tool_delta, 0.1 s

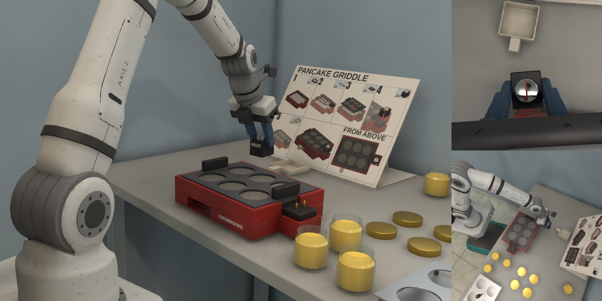R 96 297 1213, 29 89 34, 76 0 -65, 39. Base. Camera 414, 1 26 97, 100 -2 0

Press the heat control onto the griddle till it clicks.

R499549467498500504486 B500500500
